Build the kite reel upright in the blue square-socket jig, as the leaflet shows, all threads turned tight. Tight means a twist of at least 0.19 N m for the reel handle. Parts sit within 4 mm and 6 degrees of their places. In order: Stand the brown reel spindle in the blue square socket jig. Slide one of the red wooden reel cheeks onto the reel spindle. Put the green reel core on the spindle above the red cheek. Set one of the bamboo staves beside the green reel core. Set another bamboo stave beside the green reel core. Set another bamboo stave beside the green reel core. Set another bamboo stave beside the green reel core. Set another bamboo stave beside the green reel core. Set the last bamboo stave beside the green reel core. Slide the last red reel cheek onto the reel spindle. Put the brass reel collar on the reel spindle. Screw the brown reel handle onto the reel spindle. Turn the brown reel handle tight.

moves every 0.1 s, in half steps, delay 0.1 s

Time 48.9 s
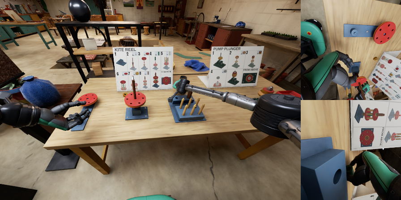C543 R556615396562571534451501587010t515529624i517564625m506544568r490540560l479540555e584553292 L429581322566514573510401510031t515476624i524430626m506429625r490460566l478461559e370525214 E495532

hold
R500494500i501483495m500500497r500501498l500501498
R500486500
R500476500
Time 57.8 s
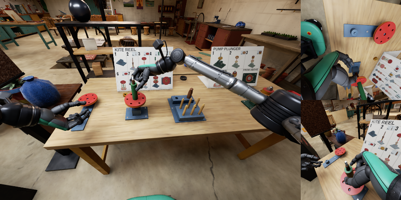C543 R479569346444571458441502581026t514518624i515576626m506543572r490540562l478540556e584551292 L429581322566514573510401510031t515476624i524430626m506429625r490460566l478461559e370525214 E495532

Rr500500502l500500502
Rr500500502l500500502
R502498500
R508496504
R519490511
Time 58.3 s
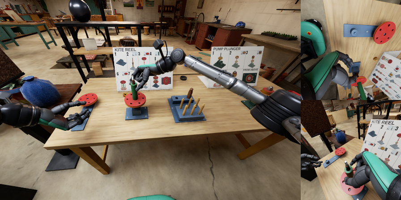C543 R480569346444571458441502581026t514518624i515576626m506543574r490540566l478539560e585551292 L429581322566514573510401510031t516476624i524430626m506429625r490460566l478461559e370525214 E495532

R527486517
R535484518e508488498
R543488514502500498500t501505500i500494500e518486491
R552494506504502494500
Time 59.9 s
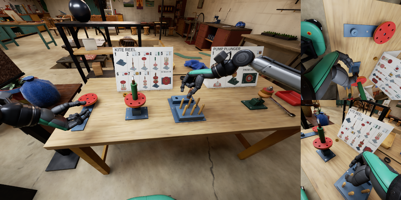C543 R545576342470594482452501588014t515526624i515568626m506543574r490540566l479539560e618542260 L429581322566514573510401510031t515476624i524430626m506429625r490460566l478461559e370525214 E495532

R597520480509506482500
R589520480509504484500
R569528483507504486500
R544542490
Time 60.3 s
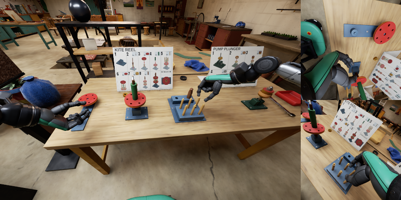C543 R563581339480597490455500589014t515526624i515568626m506543574r490540566l479539560e623539248 L429581322566514573510401510031t516476624i524430626m506429625r490460566l478461559e370525214 E495532

R520552497502502496500
R506550500500500498500 L500500500
R500542500
R500536500
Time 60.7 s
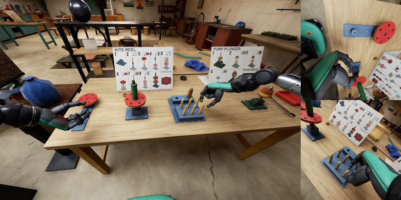C543 R566589339481598490455501590014t515526624i515568626m506543574r490540566l479539560e623539246 L429581322566514573510401510031t515476624i524430626m506429625r490460566l478461559e370525214 E495532

R500524500
R500512500
hold
hold
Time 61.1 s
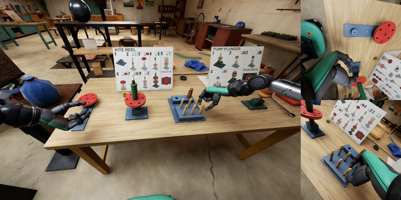C543 R566594339482598490456501590014t515526624i515568626m506543574r490540566l479539560e623540247 L429581322566514573510401510031t515476624i524430626m506429625r490460566l478461559e370525214 E495532

hold
R500498498
R498498498500502500500t500503500i500497500
Rt500505500i500495500
R500498500i500494500
Rt500504500i500494500
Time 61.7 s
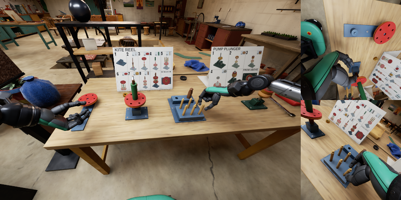C543 R566594339481598490456501590009t515529624i515564626m506543574r490540566l479539560e623540247 L429581322566514573510401510031t516476624i524430626m506429625r490460566l478461559e370525214 E495532

Rt500504500i501494500
Rt500504500i501494500
Rt500504500i501494500
Rt500501500i500498499
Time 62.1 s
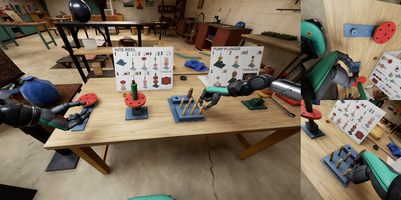C543 R566594339481598490456501590002t515533624i516558626m506543574r490540566l479539560e623540247 L429581322566514573510401510031t515476624i524430626m506429625r490460566l478461559e370525214 E495532

Rt501505498i501494497m500500499r500500499l500500499
Rt501510497i502490496m500500497r500500497l500500497
Rt501510497l501500497
Ri501491497m500500497r500500497
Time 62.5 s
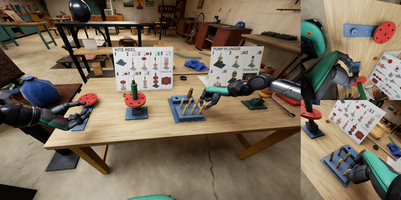C543 R566594339481598490456501590001t515534624i516556625m506543573r490540565l479539558e623540247 L429581322566514573510401510031t515476624i524430626m506429625r490460566l478461559e370525214 E495532

Rm500500497r500500497l501501497
Rm500500497
Rt501510497m500500497r500500497l500500498
Rm500500497r500501497l500500498
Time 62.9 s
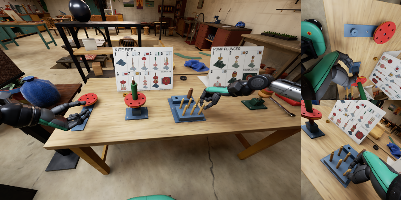C543 R566594339481598490456501590001t515534624i516556625m506544569r490540561l479540555e623540247 L429581322566514573510401510031t515476624i524430626m506429625r490460566l478461559e370525214 E495532

R500490500
R500474500m500500497r500501498l500501498
R500456500
R498444498
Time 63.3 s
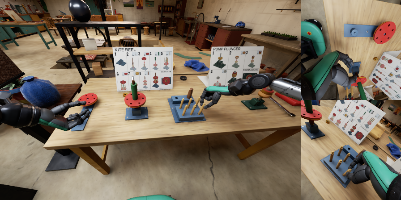C543 R566592339481598490456501590001t515534624i516556625m506544566r490541558l479540553e623540246 L429581322566514573510401510031t516476624i524430626m506429625r490460566l478461559e370525214 E495532

R498432498m500501498r500501499l500501499
R498418498
R496404500
R488394503500498500500r499501499
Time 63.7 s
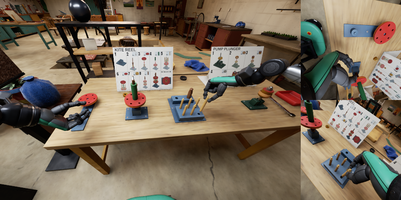C543 R566578339482598491457500590001t515534624i516556625m507545563r490542557l478541551e623538246 L429581322566514573510401510031t515476624i524430626m506429625r490460566l478461559e370525214 E495532

R466400509500496500500e490492542
R437420519
R409450526498494500500
R395480529498492500500
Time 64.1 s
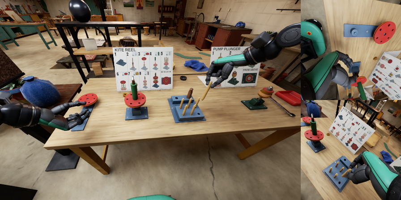C543 R557558341482598491455500589001t515534624i516556625m507545563r490542556l478541551e619537259 L429581322566514573510401510031t515476624i524430626m506429625r490460566l478461559e370525214 E495532

R389498531500492500500
R389504531502494500500
R387504533502494500500e447500578
R389502533500494500500
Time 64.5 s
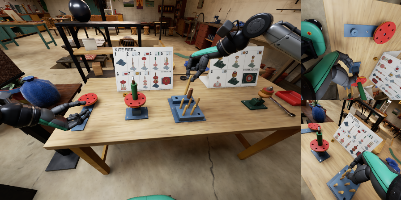C543 R535557346483598489450501587001t515534624i516556625m507545563r490542556l478541551e609538274 L429581322566514573510401510031t515476624i524430626m506429625r490460566l478461559e370525214 E495532

R387502531500494500500
R389504531502494502500
R389504531502494502500
R389504531502494500500
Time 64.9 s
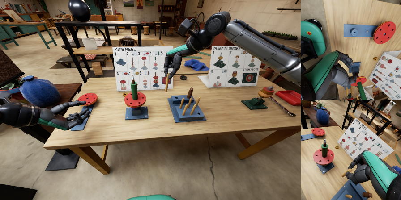C543 R512557351483598488446501584001t515534624i516556625m507545563r490542556l478541551e594538288 L429581321566514573510401510031t516476624i524430626m506429625r490460566l478461559e370524213 E495532

R387502531502494500500e414488554
R389502531502492500500e412486546
R391502531e408488540
R393504531502494502500e405494534
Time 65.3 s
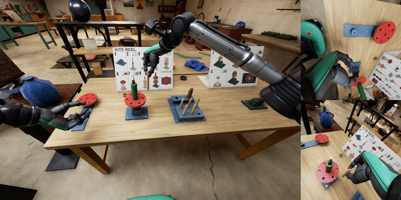C543 R489559357485598487442501581001t515534624i516556625m507545563r490542556l478541551e575536298 L429581322566514573510401510031t516476624i524430626m506429625r490460566l478461559e370525214 E495532

R401506524502494502500e411492526
R414506512502494500500 Le500508500
R439506489
R468510465
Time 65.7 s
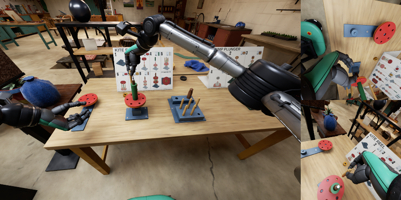C543 R472560360485598487439501579001t515534624i516556625m507545563r490542556l478541551e562535301 L429581322566514574510401510031t516476624i524430626m506429625r490460566l478461559e370525214 E495532

R490510452
R502512446
R504510448
R502510456
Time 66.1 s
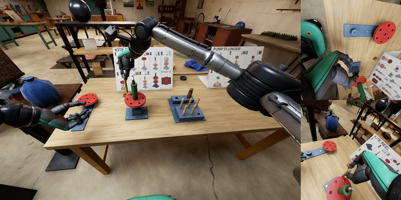C543 R468562350485598488439500579001t515534624i516556625m507545563r490542556l478541551e565537300 L429581322566514573510401510031t515476624i524430626m506429625r490460566l478461559e370526214 E495532

R501506470
hold
hold
hold
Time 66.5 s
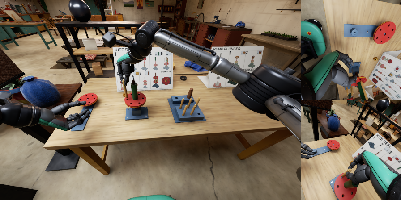C543 R468563345485598488439500579001t515534624i516556625m507545563r490542556l478541551e568538300 L429581322566514573510401510031t515476624i524430626m506429625r490460566l478461559e370526214 E495532

hold
R502502500498498500500
R502506500496498500500
R502508500
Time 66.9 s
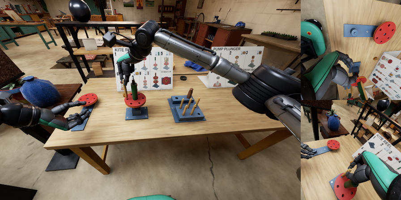C543 R469563345485598487438501579001t515534624i516556625m507545563r490542556l478541551e568538300 L429581322566514573510401510031t515476624i524430626m506429625r490460566l478461559e370526214 E495532

R500508498
R500506498
hold
hold
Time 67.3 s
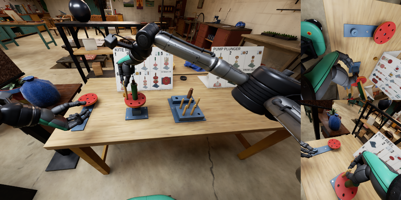C543 R469565344485598486438502579001t515534624i516556625m507545563r490542556l478541551e568539300 L429581322566514573510401510031t515476624i524430626m506429625r490460566l478461559e370526213 E495532

hold
R502502502
R502506502
R502506502
R500504500
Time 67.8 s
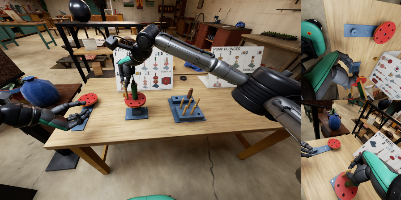C543 R469566345485598486438502579001t515534624i516556625m507545563r490542556l478541551e568539300 L429581322566514573510401510031t516476624i524430626m506429625r490460566l478461559e370525213 E495532

R500502500
R500504498t500508498i501494498
Rt500503499i500498499
Rt500499500i500501500
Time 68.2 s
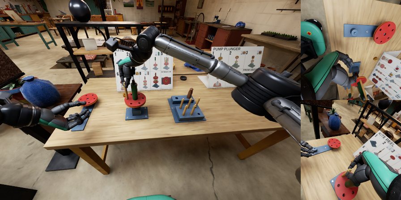C543 R469567345485598486438502579002t515534624i516557625m507545563r490542556l478541551e568540300 L429581322566514573510401510031t515476624i524430626m506429625r490460566l478461559e370526213 E495532

R500498500t500498500i500501500
Rt501498500i500501500
Rt501498500i500502500
Rt500495500i499506500m500500502r500499501l500499501
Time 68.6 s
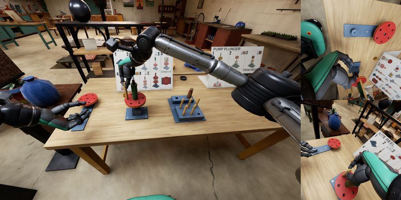C543 R469567345485598486438502579005t515532624i516558625m507545563r490542556l478541551e568540300 L429581322566514573510401510031t515476624i524430626m506429625r490460566l478461559e370526213 E495532

Rt500497500i499506500r501497503l501498503
Rm500499507r500499506l501498505
Ri500502500m500499504r500499505l500500504
Ri500501500m500498505l500500502
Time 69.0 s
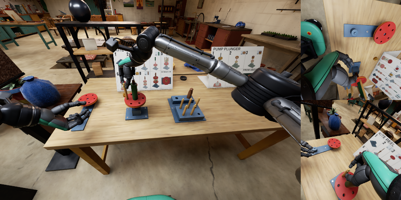C543 R469567345485598486438502579011t515528624i515565625m507544568r490540561l478539556e568540300 L429581322566514573510401510031t515476624i524430626m506429625r490460566l478461559e370526213 E495532

Rm500499504r500500502l500500502
Rr500500502
R500498500m500500502r500500502l500500502
R500496500m500501502r500500502
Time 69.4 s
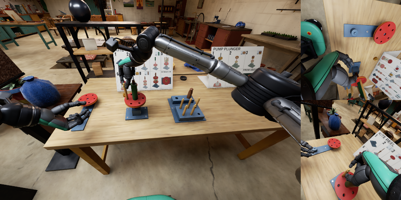C543 R469567345485598486438502579010t515528624i515565625m507542572r490540564l478539557e568540300 L429581322566514573510401510031t515476624i524430626m506429625r490460566l478461559e370526213 E495532

R498484500r500500502l501500502e498486500
R500472498
R506464500500502500500
R518466499500506500500
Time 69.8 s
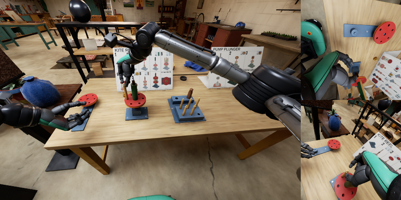C542 R469562345485598486438502579011t515528624i515565625m507543574r490540566l479539560e568537300 L429581322566514573510401510031t515476624i524430626m506429625r490460566l478461559e370526214 E495532

R542468502500512500500
R568472503500518500500
R590472504500522500500
R604470503500526500500e575486469
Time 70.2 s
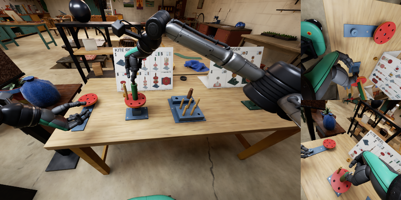C543 R481556346483598488448501585011t515528624i515565625m507543574r490540566l479539560e577535297 L429581322566514573510401510031t515476624i524430626m506429625r490460566l478461559e370526214 E495532

R612476503500530498500
R614486503500532498500t500497500i500502500
R612500501500532498500
R612514501500532500500t500498500
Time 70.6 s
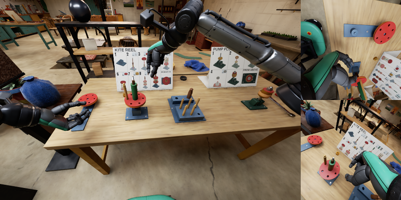C543 R504553348481598493468501595014t515526624i515567625m507543574r490540566l479539560e592534290 L429581322567514573510401510031t516476624i524430626m506429625r490460566l478461559e370526214 E495532

R612528501500532500500
R610538501500532500500e563510441
R606548499500532498500e555508442
R602550500500530498500e551510440
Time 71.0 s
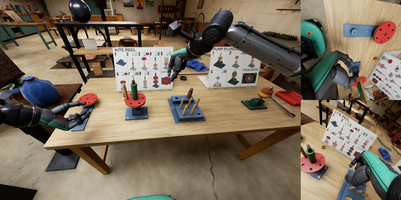C543 R525560349480598498490500599014t515526624i515567625m507543574r490540566l479539560e606536278 L429581322566514573510401510031t515476624i524430626m506429625r490460566l478461559e370526214 E495532

R602552500498530498500
R602550500500532500500
R604550499500532500500
R602550500500530500500
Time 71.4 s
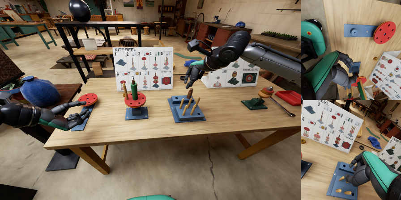C543 R546571350479598502512500599014t515526624i515567625m507543574r490540566l479539560e615539266 L429581322566514573510401510031t516476624i524430626m506429625r490460566l478461559e370525213 E495532

R596548500500530498500
R586548500500526498500
R560552499500518498500
R534558499500510500500
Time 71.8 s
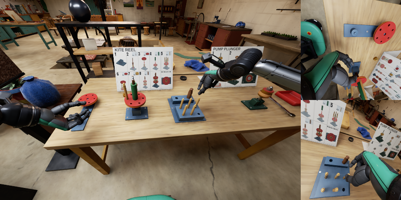C543 R562579351480598505528500596014t515526624i515567625m507543574r490540566l479539560e619540259 L429581322566514573510401510031t515476624i524430626m506429625r490460566l478461559e370526214 E495532

R512556499500506500500
R504550500
R500540500
R500532500
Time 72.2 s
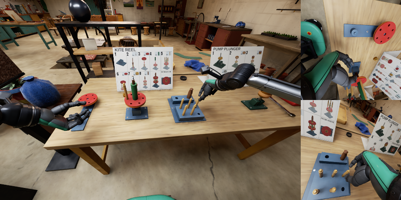C543 R565591351481598506531500595014t515526624i515567625m507543574r490540566l479539560e620542257 L429581322566514573510401510031t515476624i524430626m506429625r490460566l478461559e370525213 E495532

R500518500
hold
R500500500
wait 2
R500500498
Rt500503500i500497500
Rt500505500i500495500
